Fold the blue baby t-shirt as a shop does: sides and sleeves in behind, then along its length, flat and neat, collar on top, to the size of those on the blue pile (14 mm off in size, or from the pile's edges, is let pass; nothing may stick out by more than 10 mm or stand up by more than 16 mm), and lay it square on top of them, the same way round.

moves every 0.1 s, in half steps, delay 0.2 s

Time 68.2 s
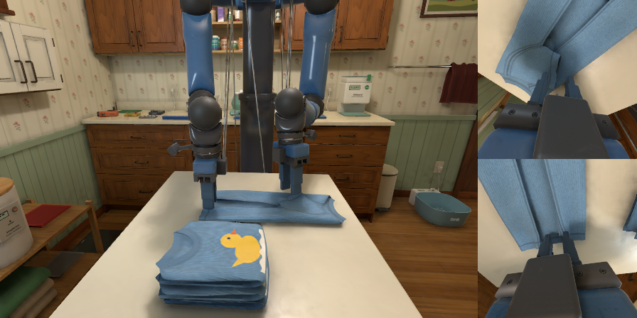C519 R482580392500600501492501400023e469526471 L536576403504599491455510589036e566531481

R502498512510500500500 L498496507508500504503
R500500510510500500500 L498496507508500504500
R500500510512500498500 L498496507508500504500
R499498506507500499500
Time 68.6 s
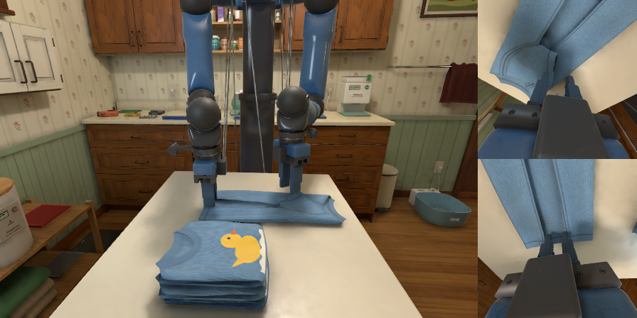C519 R482580395501600510492510401020e469525468 L535575405502600497455503589036e565531479

R500500503
hold
L501498502
hold
hold
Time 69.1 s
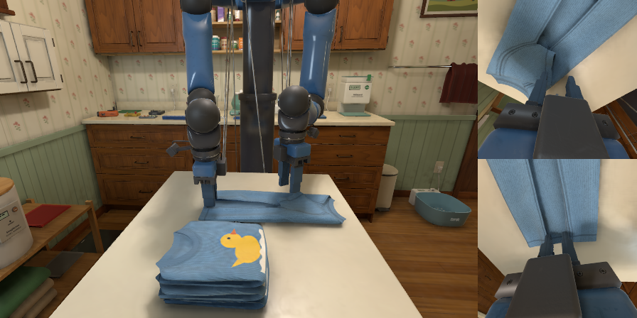C519 R482580396501599514492514401020e469524467 L535575405500600500455500589039e565530478

hold
R503490500498508501500 L516496500498504501500
R504480502494516502504 L530492502498508504504
R504478502494518502500 L535490502498510504500
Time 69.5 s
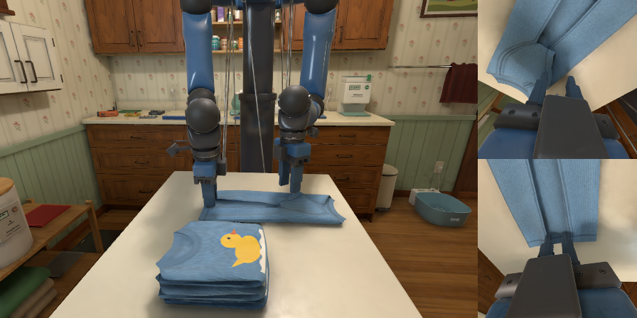C519 R482580396501599514491514401020e469524467 L536575405500600500456500590039e565530478

R504478502494518502506 L537490504497510503506
R506478501494518502500 L535490502497510503500
R507480499494518502500 L534492501497508503507
R524486498497522503500 L536496500497506503500
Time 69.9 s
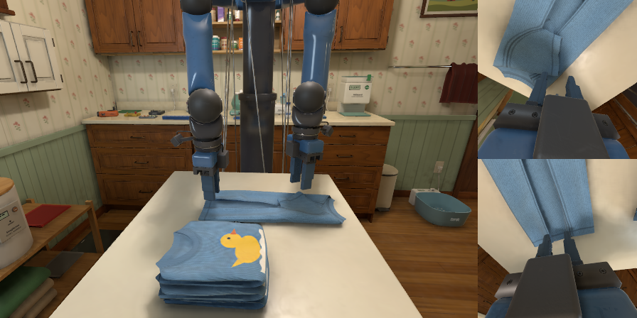C519 R483575396501600509477509403026e470525469 L544573406497600498462501593044e567531481

R544494498498526504505 L534498498498506501500
R554498497498528504500 L534500498498506501500
R554498497497528503503 L536500500498506501503
R554498497497528503500 L536500500500504503500
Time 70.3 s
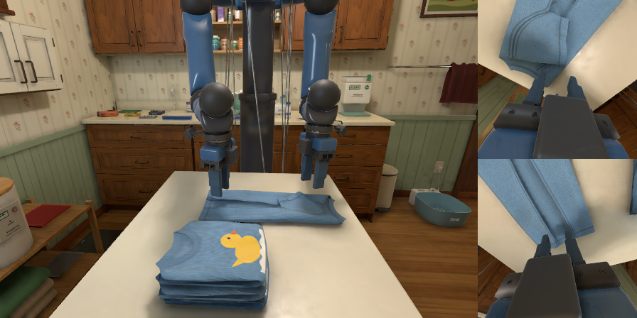C519 R490572395500600506460506409031e472525469 L551572405495600496467502594046e569531484

R553498499498528501503 L534498498500504503500
R553498499498528501500 L533498499497504503500
R553498496497528503503 L533500499497504503500
R553498499497528503500 L534500498498506501500
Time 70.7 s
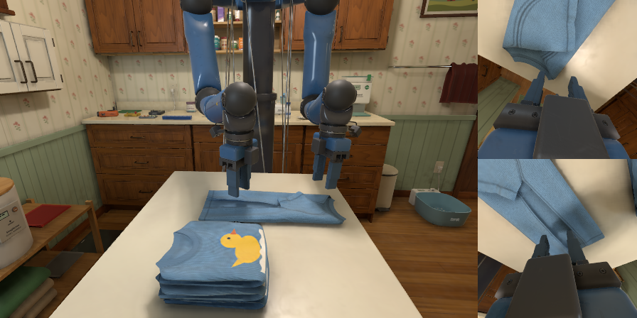C519 R502572395499600505440503420037e476523467 L559572405493600496471502596049e570531485

R553498499497528503500 L536500500498506501503
R554498497498528501500 L536500500498504501500
R553498496498530501505 L533500499500504503504
R553496496497530503500 L533500499500506503500
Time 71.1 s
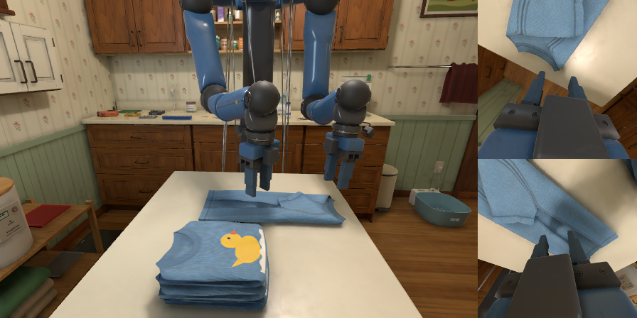C519 R514572394497600503424500435040e481521465 L567572405491599494475503597049e571532486

R553498499497528503503 L534498498498506501500
R553498499497528503500 L534498498498504501500
R553496499497528503503 L534500498498504501503
R554496497497528503500 L534500498497506503500
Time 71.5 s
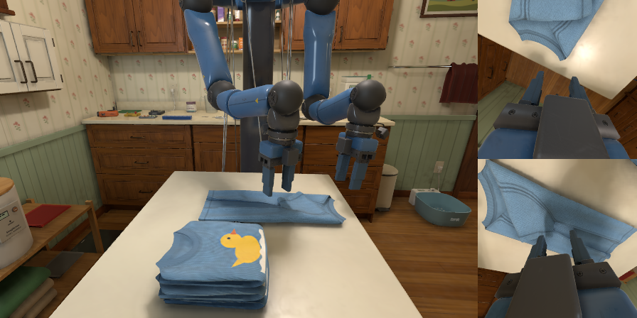C519 R526572393496600502412497453048e488518461 L574572404489599494479503598053e572531485

R554498497497528503500 L534498501
R552498497498528501500 L534500501500504503500
R552498497498528501500 L533500499500506503500
R544504498497526503500 L534500498498506501500
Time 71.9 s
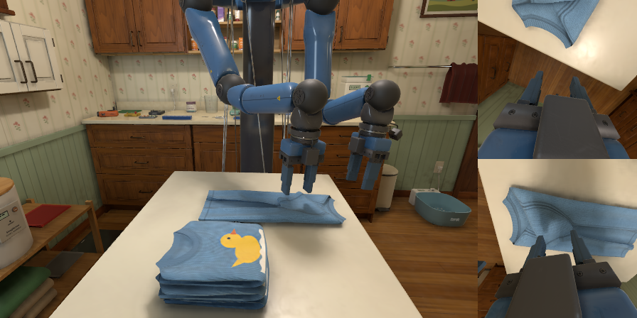C519 R538571392494600501404494474051e495513458 L582572404487599493482504598056e573531484

R534512498497522503503 L534500498498504501503
R530514499498520501500 L534498498498504501500
R532512498498520501500 L534498501500504503504
R532514498498520501500 L534500501500506503500
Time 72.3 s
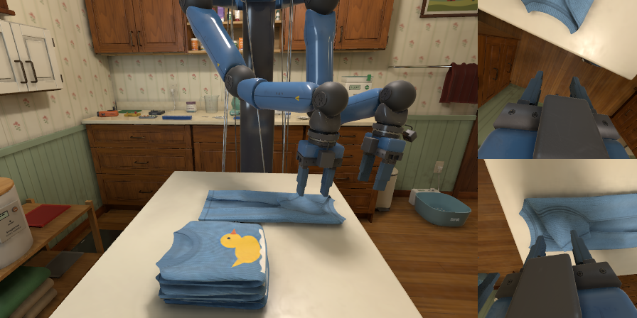C519 R547573391492600501401492493051e502507454 L590572403484599493486505599056e575531482

R530514499498518501500 L532500498498506501500
R520508499498512501500 L519500498498502501500
hold
hold
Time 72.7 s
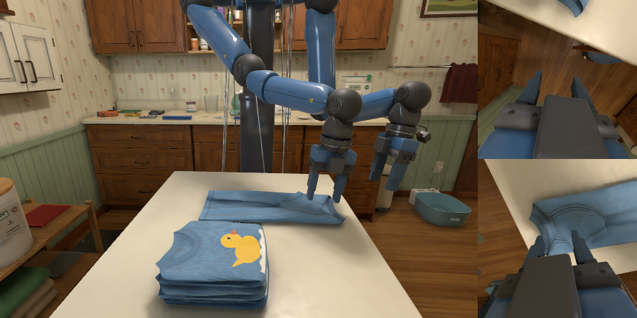C519 R554576391490600501401490507054e509499450 L597572403482598493490505599060e577531479

L498498501
hold
hold
R500504500 L500504500
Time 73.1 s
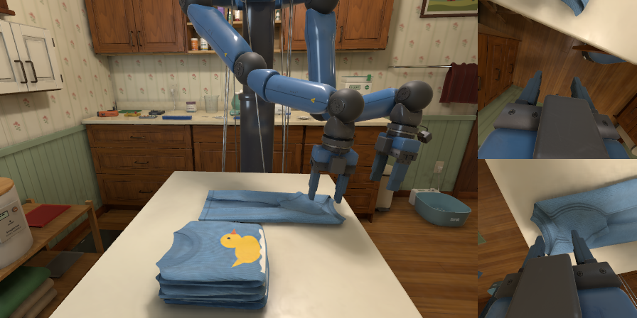C519 R554576391490600501401490508054e510498449 L597572403482598493489505599060e577531479

R500514500e498518501 L500514500e500516500
R500520500e498530501 L500522500e500526500
R498518501e498526501 L500518500e500522500
L500506500
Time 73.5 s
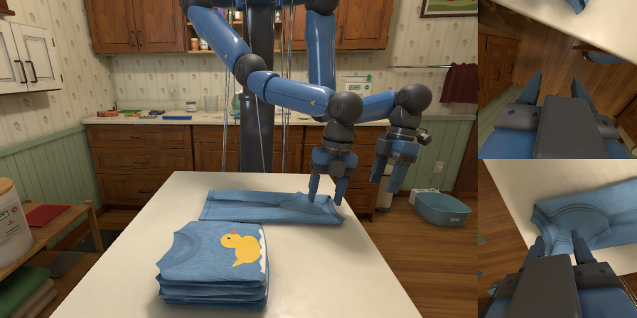C519 R554578391490600501401490508054e510499449 L597574403482598493489505599060e577532479

R500502500
hold
hold
hold
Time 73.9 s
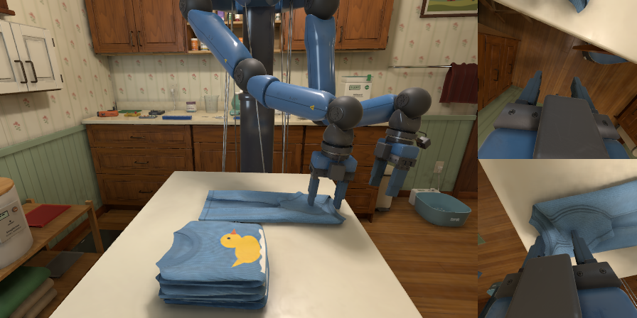C519 R554580391490600501401490508054e510502450 L597576403482598493489505599060e577535479

R497502500
R496504498
R496506498
R496506498
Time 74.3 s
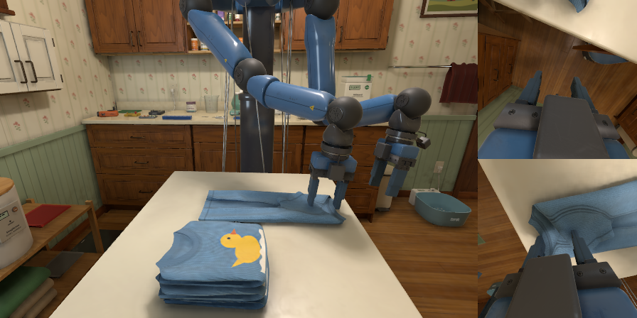C519 R554580391490600501401490508054e510502449 L597576403482598493489505599060e577535479

R496506498
R496506498
hold
hold
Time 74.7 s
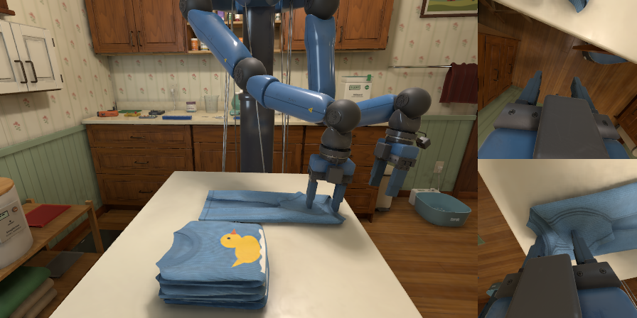C519 R553582390490600501401490508054e510501449 L597576403482598493489505599060e577535479

hold
hold
R500502500
R500504500
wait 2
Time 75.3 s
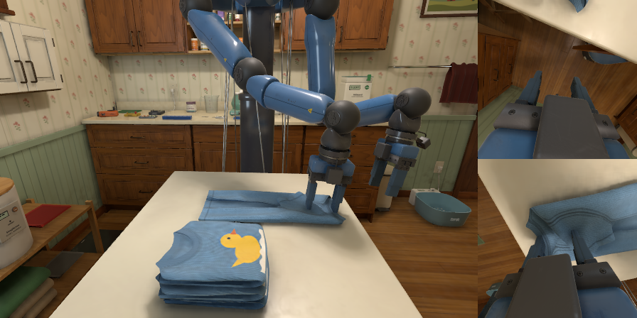C519 R553582390490600501401490508054e510501449 L597576403482598493489505599060e577535479

R498502501
R498504501
hold
hold
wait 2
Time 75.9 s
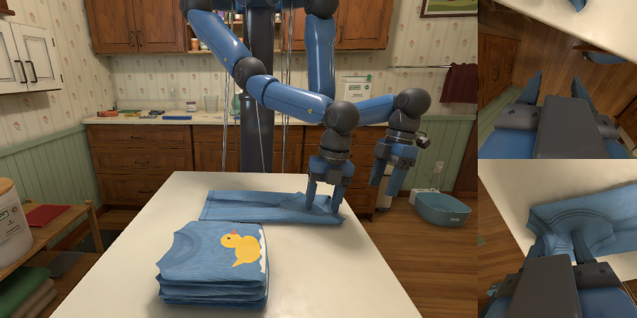C519 R553582390491600501401491508054e510501449 L597576403482598493489505599060e577535479

hold
R498504501500500500495
R496504501
R494504502500500503490
R493502501501500504490
R494504502503500503497
R494504502
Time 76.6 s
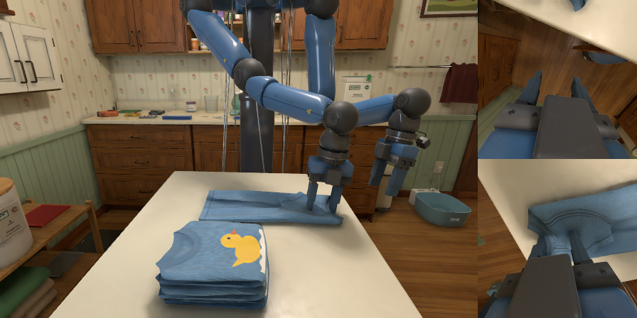C519 R553583390491600500401491508044e509502449 L597576403482598493489505599060e577535479

R493504501500500503496
R493506501
R494506502500500503496
R491506502501500504500
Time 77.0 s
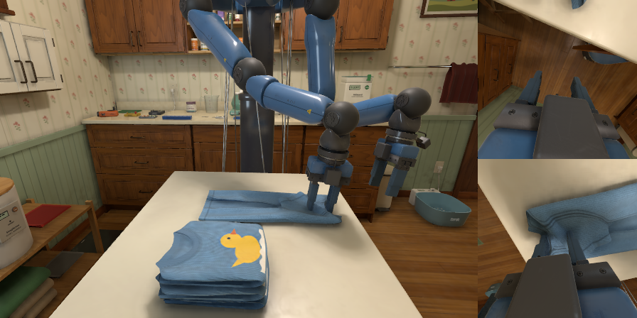C519 R552583390489599501401489508038e509501449 L597576403482598493489505599060e577535479

R493504501501500504496
R493504501501500504500
R494504502499500506496
R493504503499500506500
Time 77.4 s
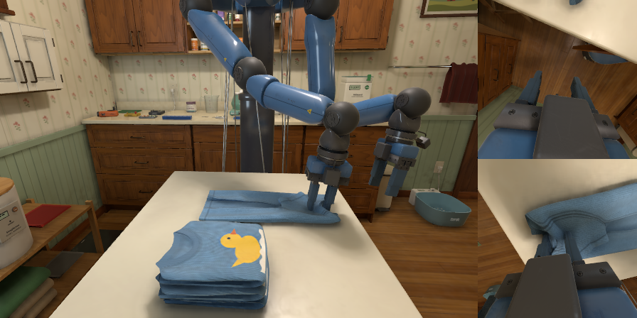C519 R551583390487599501401487508030e510501448 L597576403482598493489505599060e577535479

R493504503501500504496
R491504502502500506500
hold
R496504501500500503500
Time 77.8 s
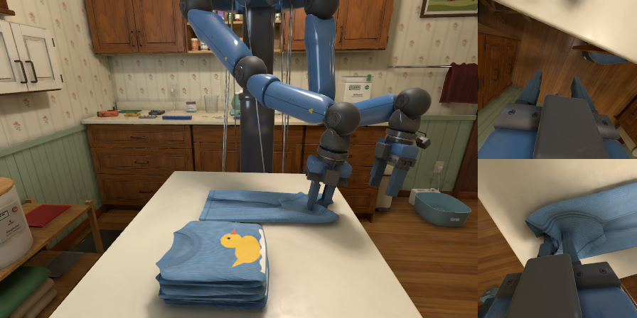C519 R550582390484599501402484508022e510500448 L597576403482598493489505599060e577535479

hold
hold
R497504503500500500497
hold
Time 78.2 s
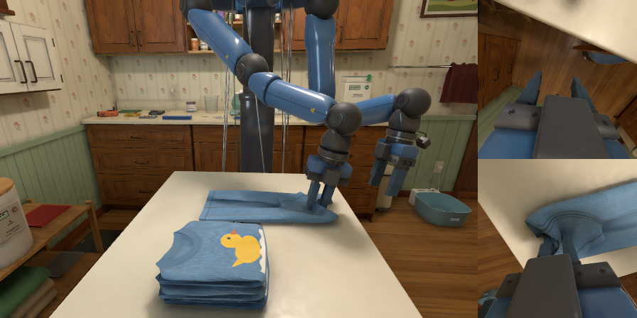C519 R549582390482598501402482508022e511499447 L597576403482598493489505599060e577535479

R494504502501500502491
hold
R493502501
R493502501500500500497
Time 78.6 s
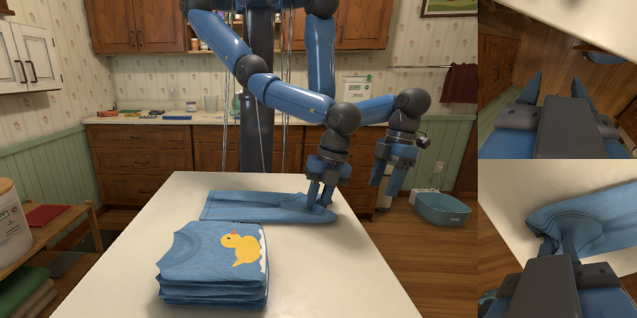C519 R549582390482598501402482508022e511499448 L597576403482598493489505599060e577535479

R494502502500500500495
R494502502
R494504502500500500497
R496504501
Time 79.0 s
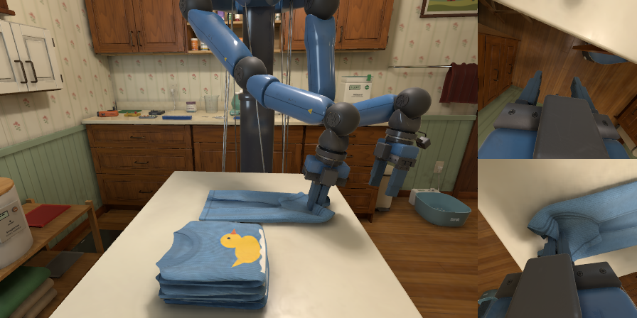C519 R548582390482598501402482508008e510501448 L597576403482598493489505599060e577535479

hold
hold
R497506503
R497506503500500500507
R497506503500500500490
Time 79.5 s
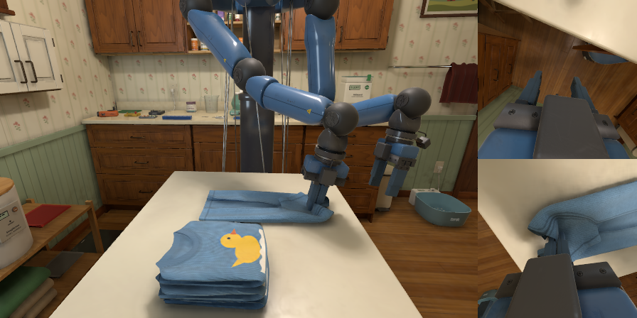C519 R547582390482598501402482508006e509502449 L597576403482598493489505599060e577535479

hold
hold
hold
hold
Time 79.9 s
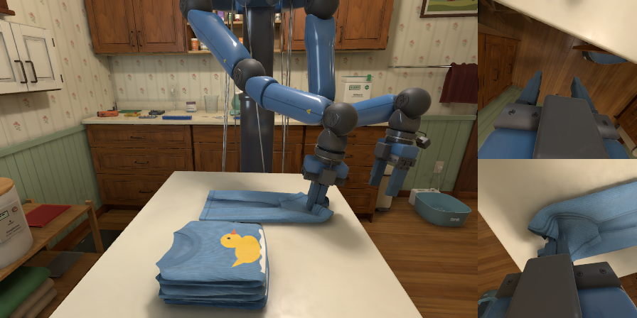C519 R547583390482598501402482508006e509502449 L597576403482598493489505599060e577535479

hold
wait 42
R498492501
R496484501
R494482502502500499500
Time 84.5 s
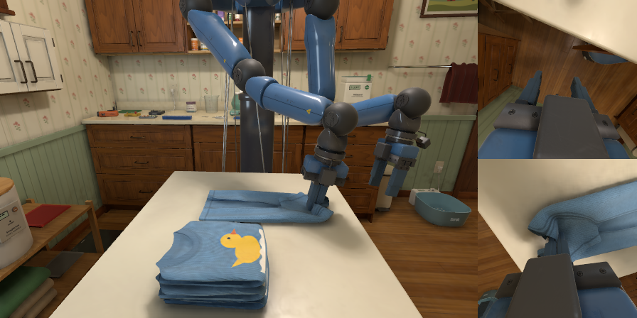C519 R547582391482598501402482508006e509502449 L597576403482598493489505599060e577535479

R494478502500500497500
R493476501499500496500
R491478502499500496500
R488478502501500494500
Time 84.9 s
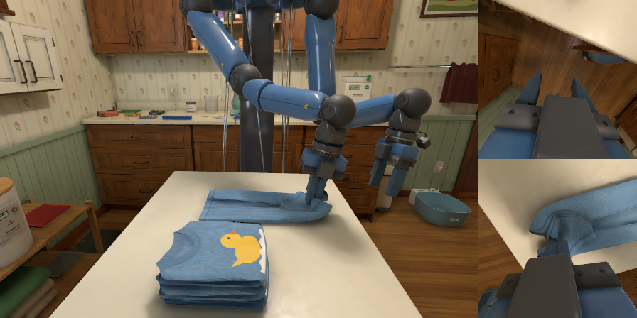C519 R546578391484599501402484508005e507506451 L597576403482598493489505599060e577535479

R490478500501500494500
R487478500501500494500
R487478500499500493500
R486480501500500490500
